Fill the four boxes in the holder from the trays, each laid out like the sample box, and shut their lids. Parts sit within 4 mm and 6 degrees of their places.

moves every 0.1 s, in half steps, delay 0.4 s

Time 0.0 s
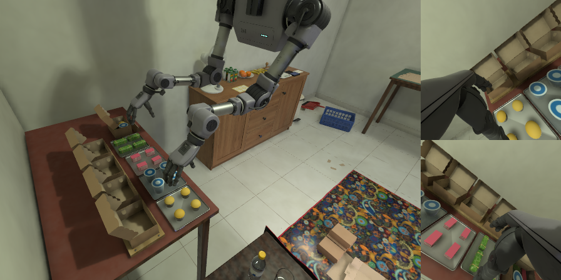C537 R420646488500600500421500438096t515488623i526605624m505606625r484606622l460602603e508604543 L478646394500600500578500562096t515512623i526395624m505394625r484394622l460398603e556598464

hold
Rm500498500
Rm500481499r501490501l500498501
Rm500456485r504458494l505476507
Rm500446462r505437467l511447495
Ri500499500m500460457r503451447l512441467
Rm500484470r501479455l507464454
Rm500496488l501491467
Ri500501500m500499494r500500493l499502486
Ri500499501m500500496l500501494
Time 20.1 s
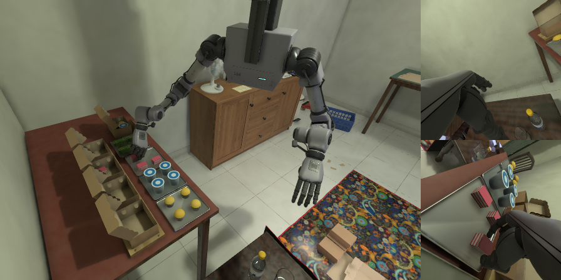C537 R411688464446583484551517416021t515522624i523572625m505543574r489540566l473538559e463635560 L591658384492598484543518589096t515512623i526395624m505394625r484394622l460398603e649641478

Rt500502499m500500499r500500499l500500499
Rm500500498r500500498l500500498
Rt501504499i500498499m500500497
Rr500500498l500500498
Rm500500498
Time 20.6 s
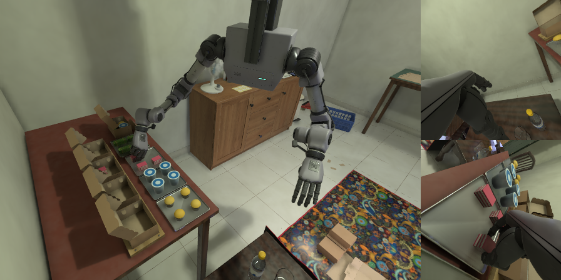C537 R411690464446583484551517416015t515525624i522568626m505543574r489540566l473538559e464636559 L591658384492598484543518589096t515512623i526395624m505394625r484394622l460398603e649641478

Rt500502500i500497500
hold
hold
hold
hold
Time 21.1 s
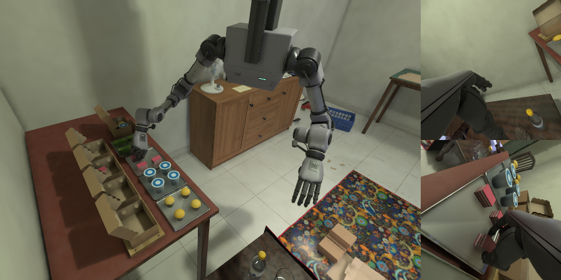C537 R411690464446583484551517416014t515527624i522568625m505543571r489540563l473538557e464636559 L591658384492598484543518589096t515512623i526395624m505394625r484394622l460398603e649641478

R500472500
R496442501
R475422507t500503500
R450420515500502500500
R416432524
R389448528500502500500i500497499
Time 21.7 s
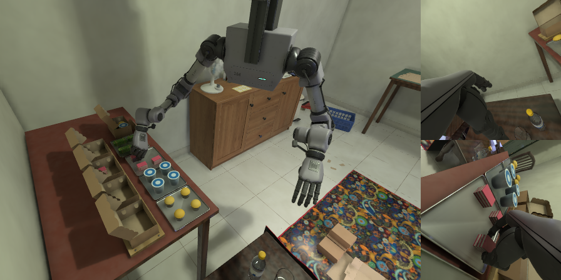C537 R411688464446583484551517416013t515527624i522566626m505543570r489540563l473538557e463635560 L592658384492598484543518589096t515512623i526395624m505394625r484394622l460398603e649641478

R374464532500504500500
R369472529
R365486514500504500500
R371500493
R398514472
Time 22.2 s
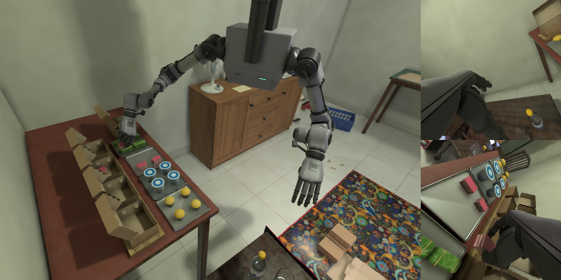C537 R395670469445582485550518415012t515528624i522566625m505543570r489540563l473538557e443613566 L591658384492598484543518589096t515512623i526395624m505394625r484394622l460398603e649641478

R423522462
R452522466501502502500
R474516477
R488510489
hold
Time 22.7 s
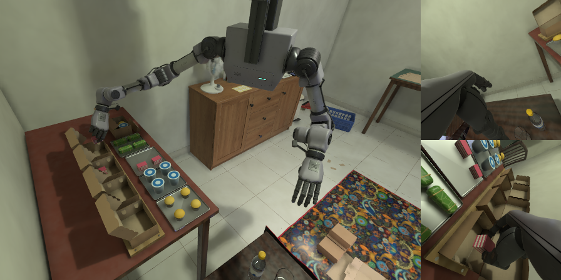C537 R361667471446583486548517414012t515528624i522566625m505543570r489540563l473538557e436614547 L591658384492598484543518589096t515512623i526395624m505394625r484394622l460398603e649641478

R502500499
hold
hold
hold
R500520497500502500500
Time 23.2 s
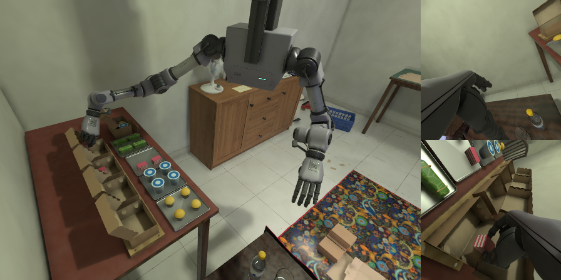C537 R353670465445582487547517413012t515528624i522566625m505543570r489540563l473538557e436615531 L591658384492598484543518589096t515512623i526395624m505394625r484394622l460398603e649641478

R503542497500504500500
R505560496
R502562499500502500500
R500554500
R500542500
